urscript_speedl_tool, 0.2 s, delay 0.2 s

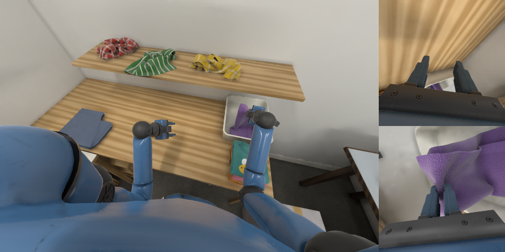R 363 569 494, 20 63 75, -17 78 -61, 14. L -95 600 398, 42 75 52, -6 -55 84, 50. Base. Camera 1525, 0 82 57, 100 0 0

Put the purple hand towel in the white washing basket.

speedl(in_tool([0.001, 0.000, 0.079, -0.10, -0.04, 0.00]), a=5) # right
rq_move(228) # right
speedl(in_tool([0.000, 0.000, 0.000, 0.00, 0.00, 0.00]), a=5) # left
rq_move(119) # left
set_base([0.000, 0.000, 0.00])
